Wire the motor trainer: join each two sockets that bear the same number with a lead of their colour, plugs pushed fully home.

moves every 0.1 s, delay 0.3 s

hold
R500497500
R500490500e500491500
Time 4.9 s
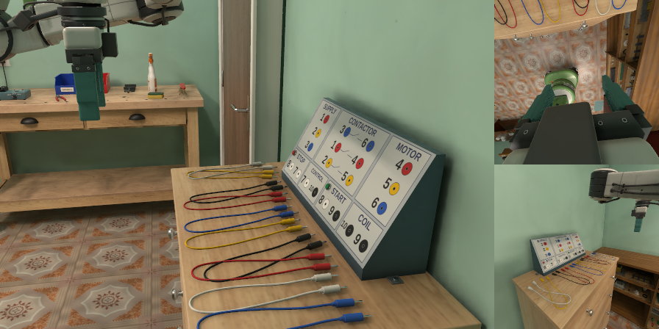C520 R441542420500600500524500403094e453496501

R500482500e500482500
R499478500e500478500
R499480500e500480500
R500485500e500484500
hold
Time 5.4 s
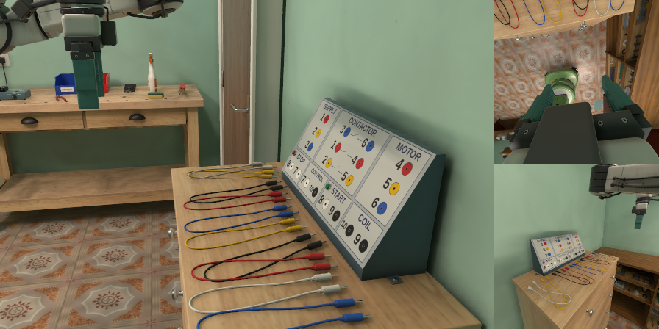C520 R441537420500600500524500403094e453492501

hold
hold
hold
hold
B501499500
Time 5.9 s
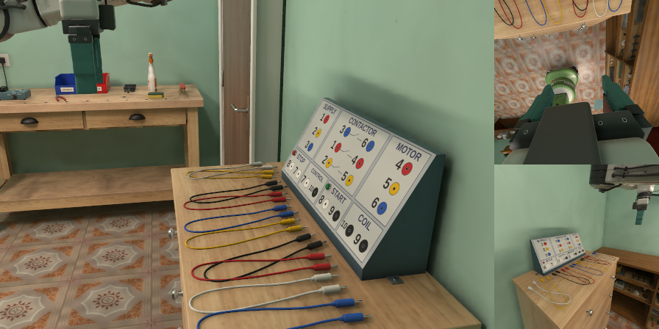C520 R441532420500600500524500403094e453486501

B504494500
B510485499
B518475498
B524467498
B528460498
B530456498
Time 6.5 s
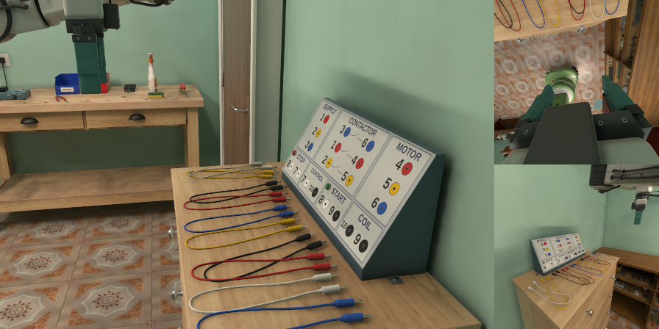C520 R446532414500600500523500403094e459485495

B532454498
B532454497
B530457497
B527462498
B522469499
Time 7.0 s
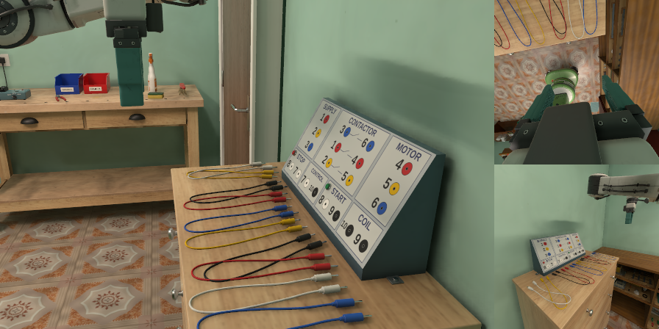C520 R466532396500600500523500403094e477485478

B516477499
B510486499
hold
hold
hold
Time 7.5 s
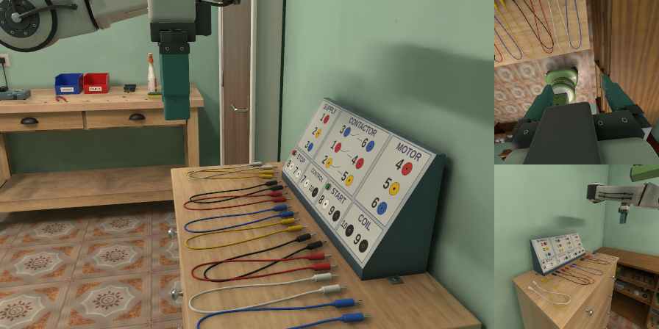C520 R482532380500600500522500402094e495485461

hold
hold
hold
R500500500
R504504504500499499500
R512512511501498497500e501511510
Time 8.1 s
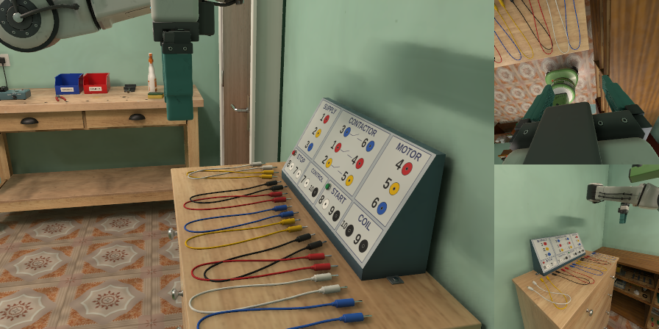C520 R482532380500600500522500402094e496485460

R521522520502497495500e501518517
R529530528503496493500e500525524
R534537536504495491500e498531530
R536542544505494489500e494534537
R536543549505493488500e491539540
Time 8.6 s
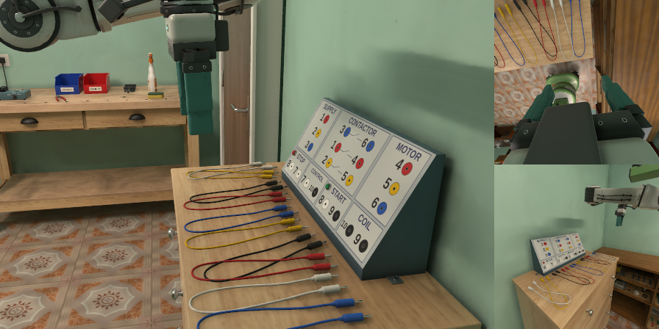C520 R491541388507600503526501404094e496493467

R533543552505493488500
R528541551505493488500e482543539
R523539550505492488500e478551537
R518534546504492488500e476544532
R513527541504492489500e476536527
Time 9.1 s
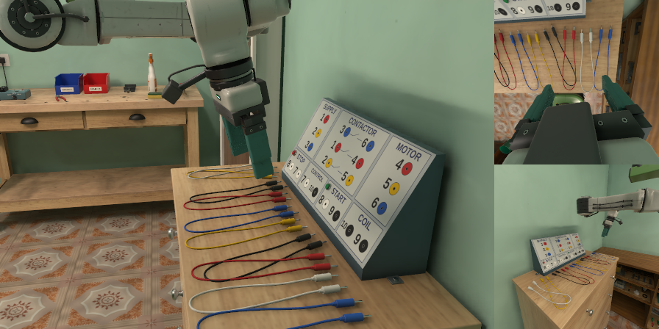C520 R507562411525596513537503407094e492508484

R508521535504493491500e478532521
R505516527503494493500e481526516
R503511519502495494500e486518509
R502506510e491510506
R501502504
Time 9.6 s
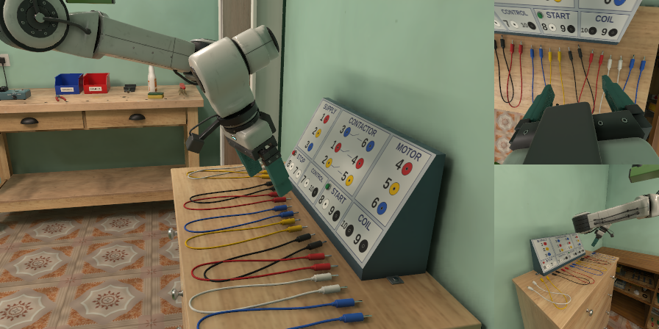C520 R514578434539589524550501414094e479530500

hold
hold
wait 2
R499499500500499500460
R499499500500499500460
R500500500500500500460
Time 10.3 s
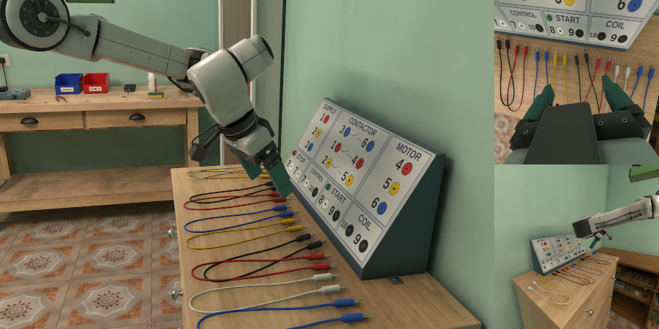C520 R515580438542587526553500415094e474536503

hold
R500500500500500500460
R500499500500500500460
R500499500500500500460
R500500500500500500461
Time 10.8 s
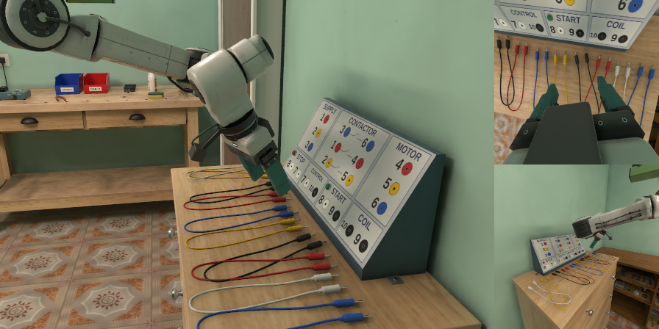C520 R515580438542587527554500416073e474536503

hold
hold
hold
hold
hold
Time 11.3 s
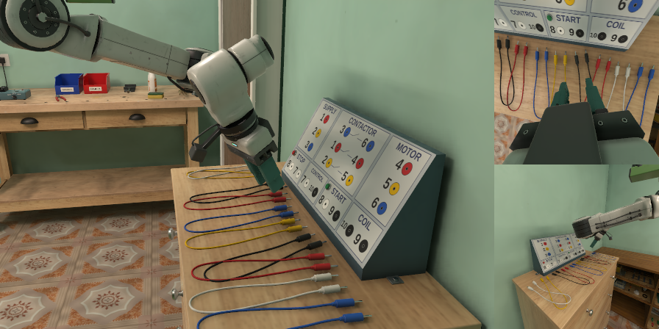C520 R515580438542587527554500416025e474536503

hold
R505508502e500496503
R511519506e500491505
R516528509e497498505
R519534511e493509504
R520538511e492514503
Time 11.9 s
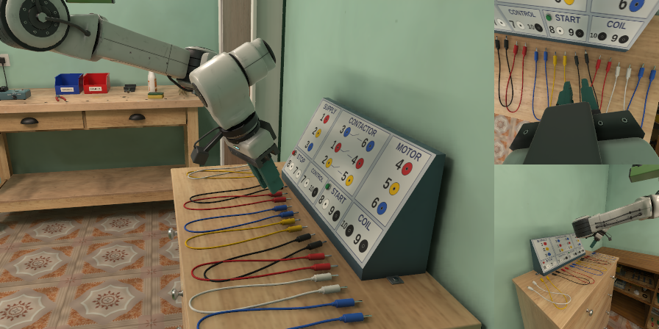C520 R518584439542587527554500416020e474534504

R520539512500500499500e492515501
R520538512
R518536511e490521498
R513528509
R508518505
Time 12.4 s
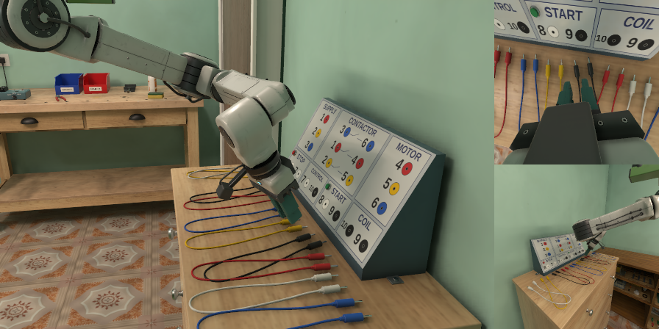C520 R528604445542586527554500416020e471541505

R505510503
R503506502
hold
R500500500
R500499500500500500480
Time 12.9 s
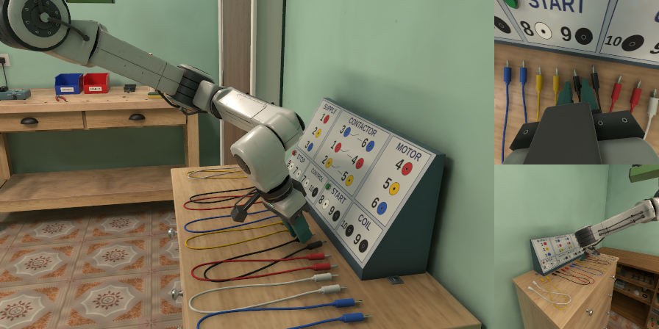C520 R533614449542586527554500416020e468546504

hold
hold
hold
hold
hold
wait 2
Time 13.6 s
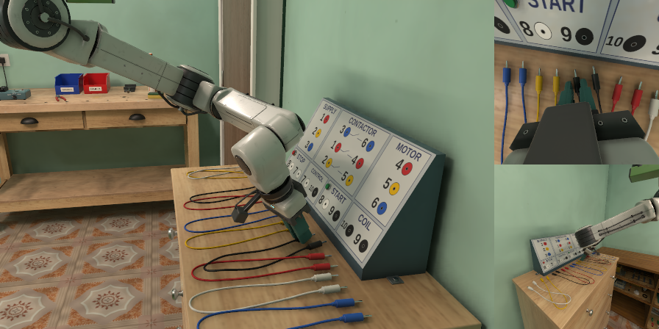C520 R533614449542586527554500416011e468546504

hold
R500498500
R500490499499501501500
R500481499498503503500
R500473499496506507500e502483509
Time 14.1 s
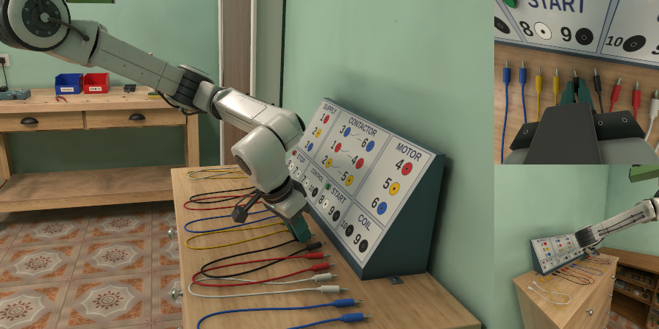C520 R533614449542586527554500416012e468546504

R500470499494508511500e503479510
R500471499494509513500
R500474498494509513500
R501475499495509513500
R503476501495510513500
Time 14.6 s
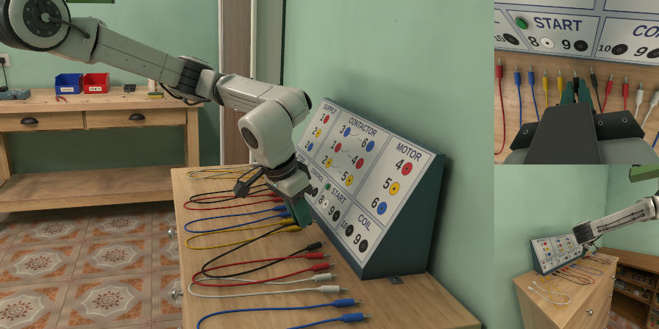C520 R533604448536592519547500412012e469540507

R509478502495510513500
R513484504496509513500
R512504504498507510500
R508524502498505506500e506506490
R507525501e503508493
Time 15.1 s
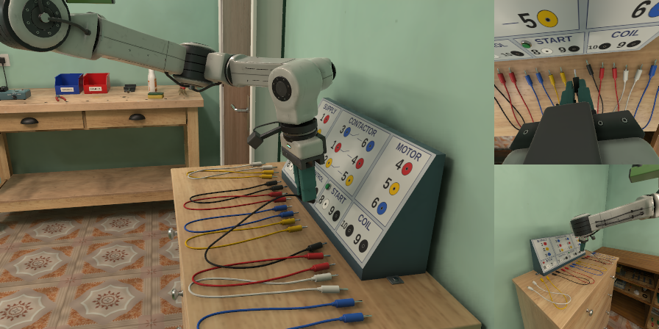C520 R536589449512599503529500404012e473531507

R507515502500501501500
R506507502
R505503501
R503501500
hold
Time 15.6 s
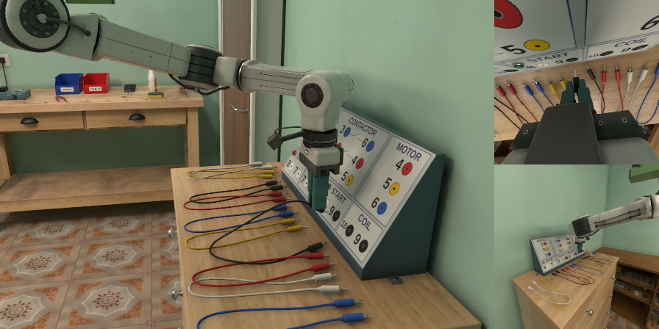C520 R540597450503600500522500403012e475534503

hold
hold
R503501501500499499500
R507502501
R510504501
R512505502501500500500
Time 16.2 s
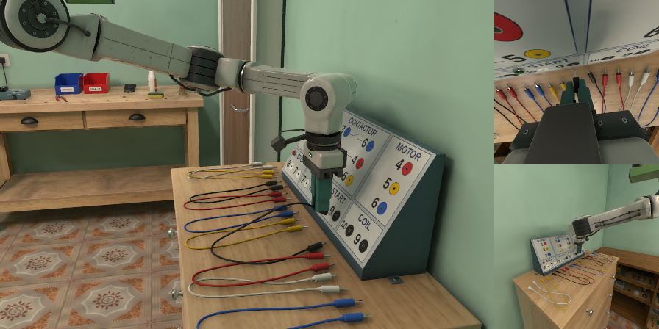C520 R541598450503600501522500403012e476534502

R515507503
R516508503
R512506502
hold
hold
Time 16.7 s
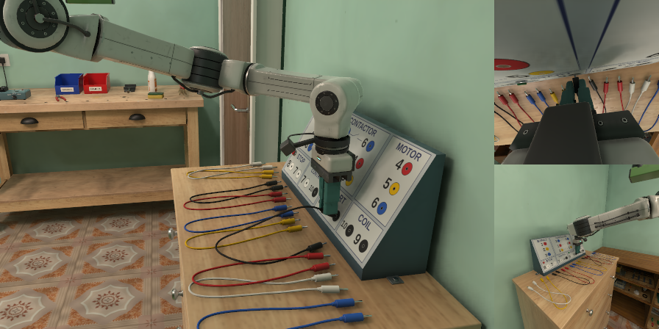C520 R547601451502600501523501403012e479535498

R504502500
R501500500500500497512
hold
R501500499
hold
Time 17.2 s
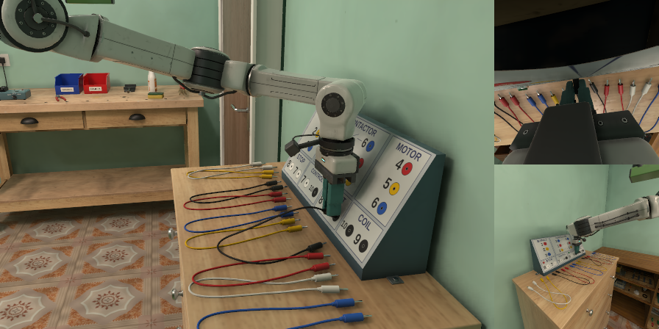C520 R548601452502600501523501403012e479535497

hold
hold
hold
hold
hold
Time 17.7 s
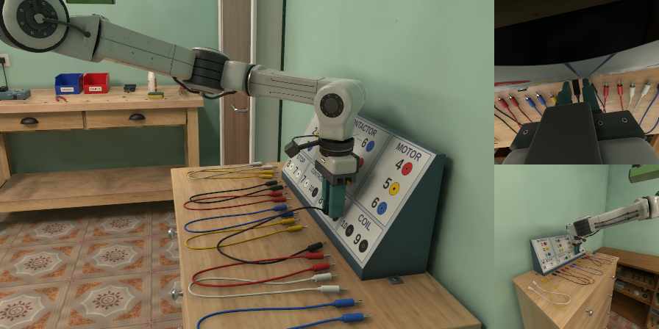C520 R548601451503600501523501403024e479535498

hold
R499489500
R498477499500500499500
R493466496500500496500e497484512
R486463491501501492496e494481517
R477473484503503488500
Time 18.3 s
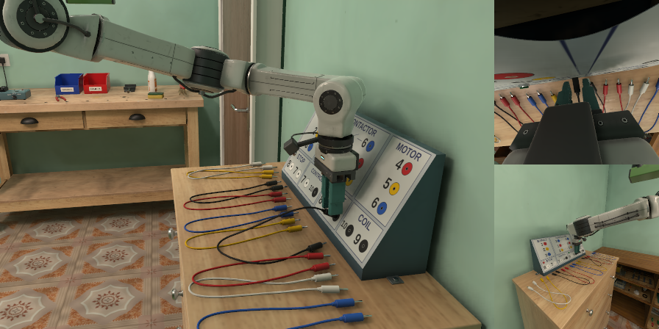C520 R548597451504600501523500403024e479533499

R470486479503504486500
R468493477502504485500
R469495477502504484500
R468496476502504484500e495501505
R468497476502504485500e499501501
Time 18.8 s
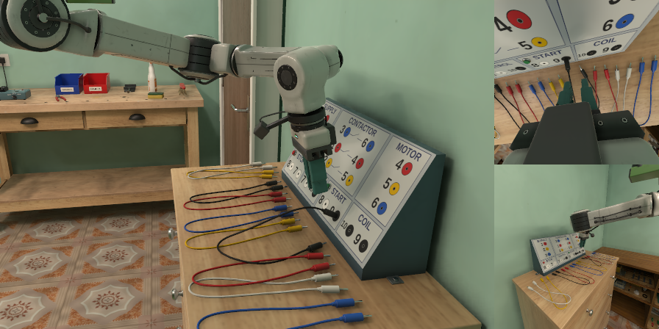C520 R537585444524597505519500402020e475528507

R476504477501503488500e502506496
R487512480501502493500
R499513488501501497500
R505510496
R506506500
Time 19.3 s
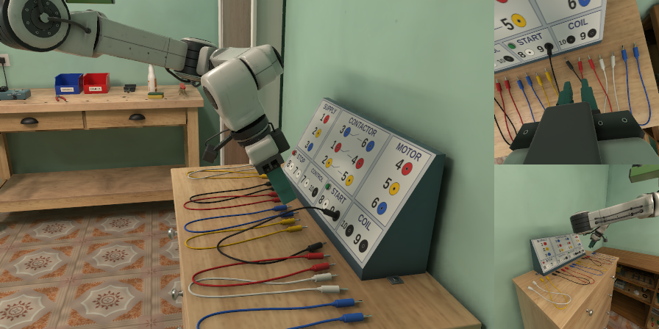C520 R522586430549587506512500401020e473531507

R504503500
hold
hold
hold
R503509500500500500497
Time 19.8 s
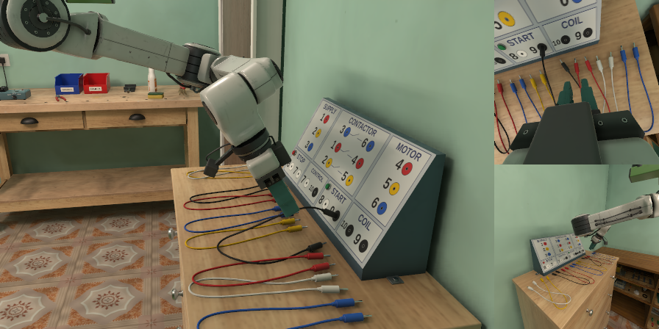C520 R524589429550586506512500401020e474533506

R508520500
R513529500e499513494
R517535501500499500500e500513493
R519537502
R519535502
R515526502
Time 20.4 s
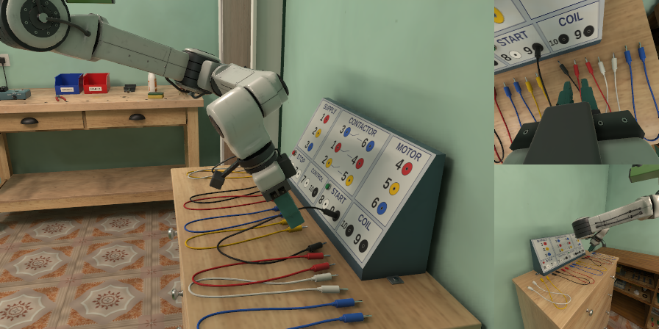C520 R529599429550587506512500401017e473538503

R510516501
R505509501
R503505500
R501502500
hold
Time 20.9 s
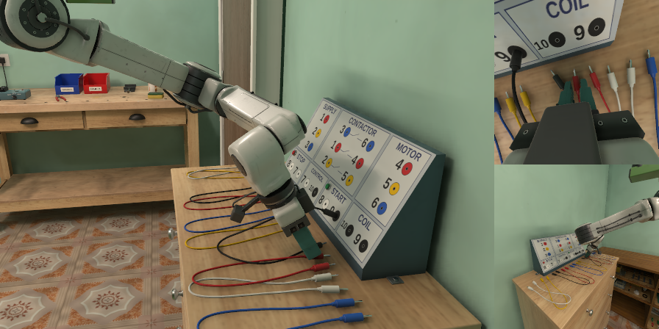C520 R536613430550587507513500401017e473544500

R500499500500499500483
hold
R500500500500500500500
hold
hold
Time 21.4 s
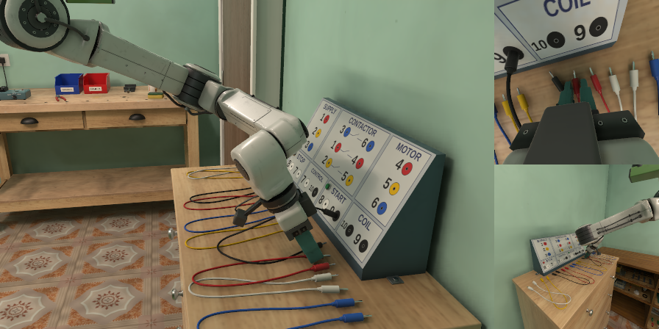C520 R537614430550587507514500401017e473545500

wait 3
R499492500500499500500e503494501
R499484501500497500500e504490502
R499480507500493500500
R497481514500488501500
R496487520500485500500
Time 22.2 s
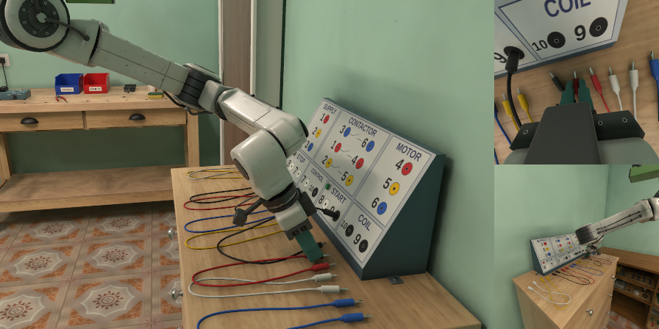C520 R537613430550586507514500401012e473544500

R495494523500484500500
R494503525500484500500e494504505
R495509523501485500500
R496515516501489500500
R498518508500493500500
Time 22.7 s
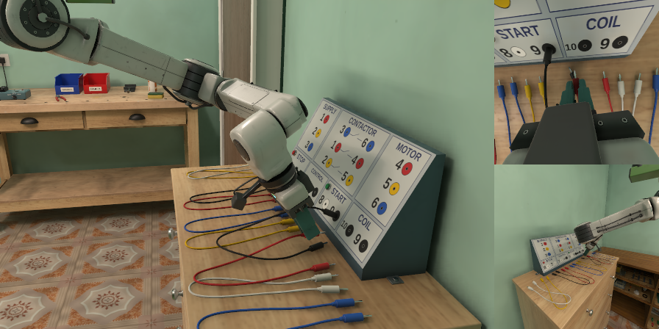C520 R535606440546587518538499407012e471543503

R499515503
R500509500500500500510
R499504499500500500508
hold
R500500500
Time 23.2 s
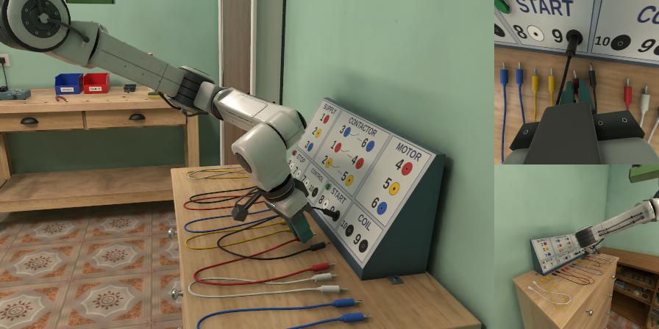C520 R534613446543587525551500414012e469547503

hold
hold
R500499500
hold
hold
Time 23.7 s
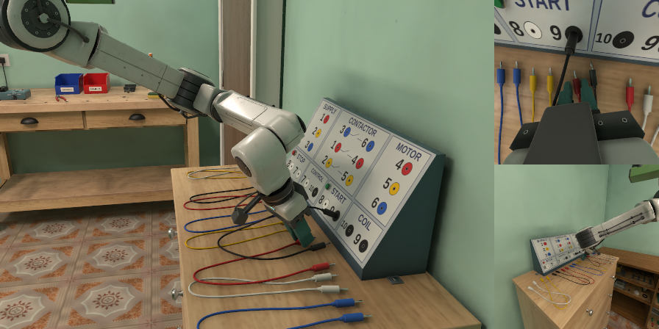C520 R533614446543587526551500414020e469548502

hold
R495490497
R490479493e504490502
R486466487500499500500e509486499
R485459482500498500500e513486494
R490461479500498501500e516487488
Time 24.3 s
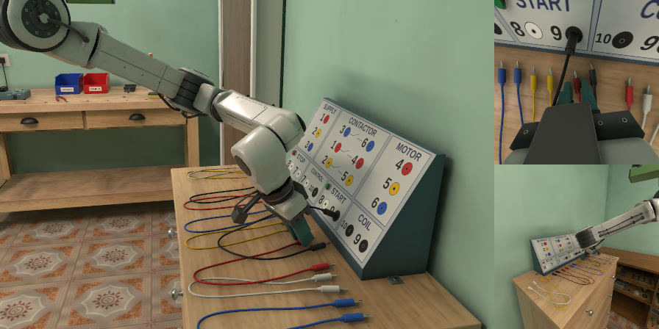C520 R532611445543587525551500414020e469546503

R496468478500498501500e518488483
R499478483e514492485
R500486489
R500492494
R501495496
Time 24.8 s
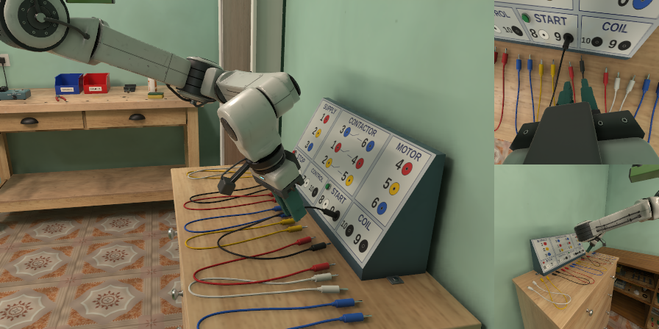C520 R527594436542587526553500415020e476540499

hold
hold
hold
R504509503
R509519506501502499500
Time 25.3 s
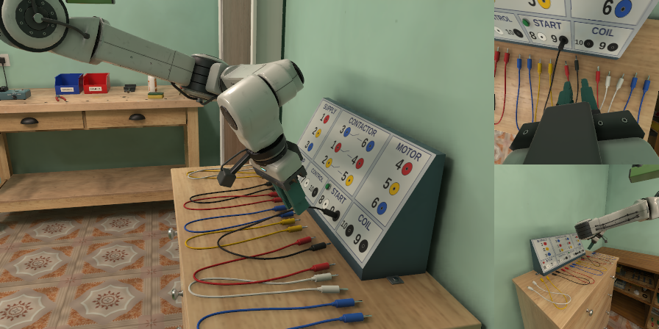C520 R528589432542587527554500416020e479539496

R515528508501504499500
R518534509500505500500e492510504
R519537510500504500500e493510502
R519535510500504499500e494511500
R514527507e496509499
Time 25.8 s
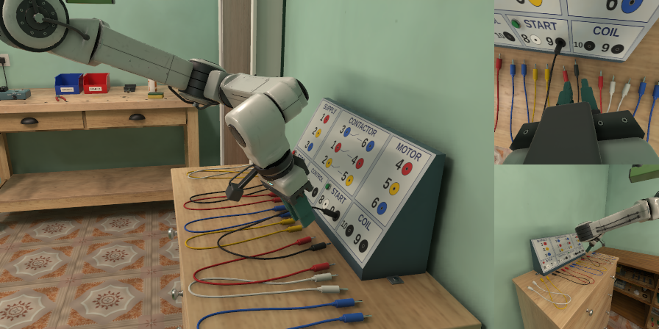C520 R534601435543587525550501413020e476543497

R509517505
R505510502
R502506501
R501502500
hold
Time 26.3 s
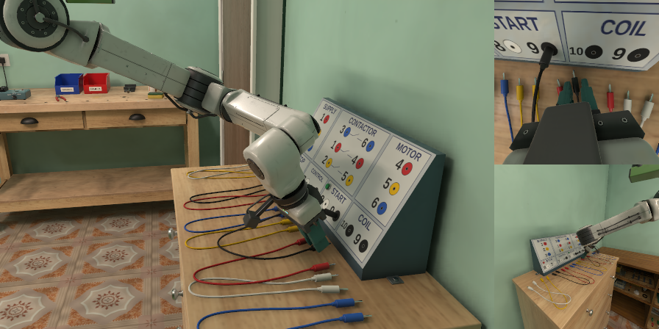C520 R540613439545586524547500412020e474546496

hold
R499499500500500500480
hold
R500500500
hold
hold
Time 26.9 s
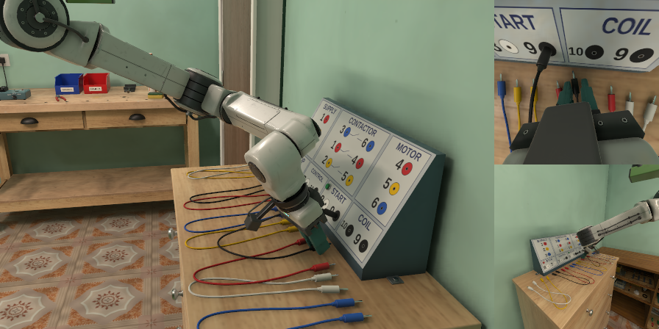C520 R540614439545586524546500411020e474547496

hold
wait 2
R500489499499501501500
R500478497498502503500
R500469495497504507500
R500464493495506511500e509479503
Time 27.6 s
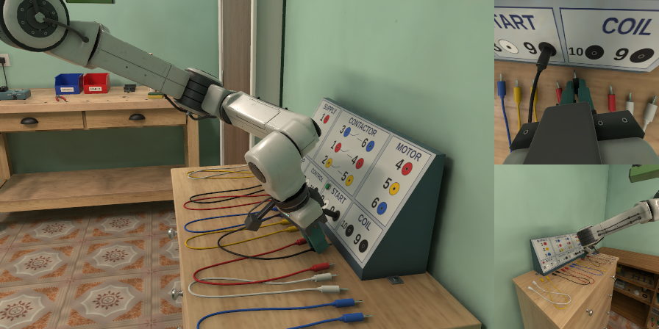C520 R541614439545586524546500411012e474547496

R501464490494507513500e511478500
R502467487494508514500e512482494
R503472482495508514500e514485487
R505476477495508514500e517487480
R508484471496508514500e520490470
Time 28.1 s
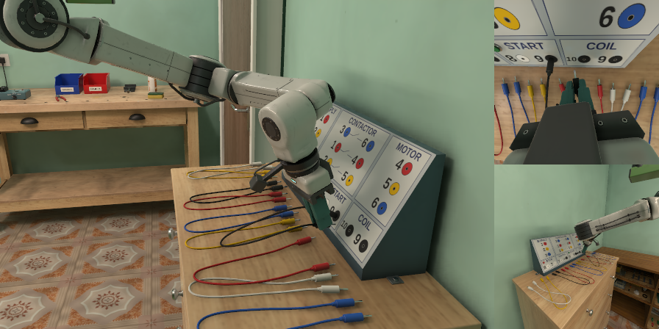C520 R541597435531594512537500407012e479537497

R510494467497507513500e520494463
R508512474498505509500e513503469
R506526486498503505500e505510480
R506524496499502502500
R507515500
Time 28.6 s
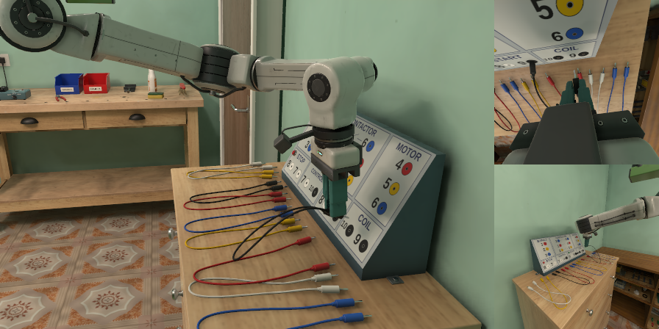C520 R544588422508600502525500403012e487532485

R506507502500500500500
R504503501
R503501500
hold
hold
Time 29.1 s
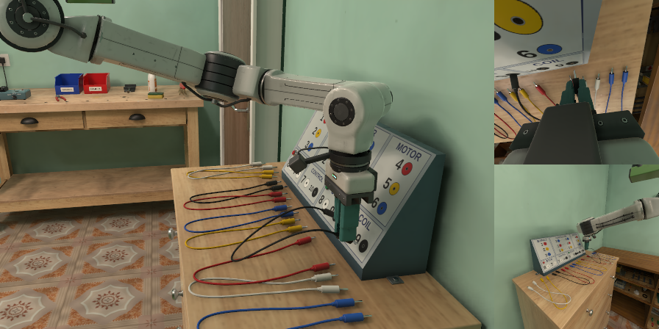C520 R548598419503600501522500402012e489536478

hold
R502502501
R505504501
R509505501
R511506502500499499500
R515507504
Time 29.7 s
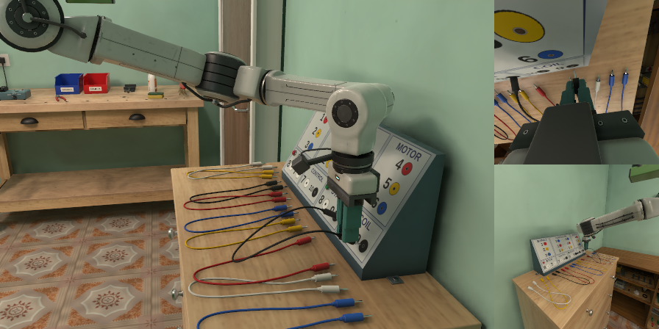C520 R549599419503600501521500402012e489536477

R520511505
R518510505
hold
hold
R503501500
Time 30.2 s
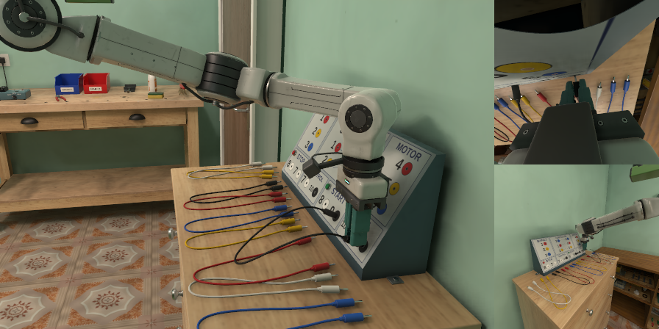C520 R555602421501600500522500403012e490536473

R501500499500500498512
hold
hold
hold
R501500499
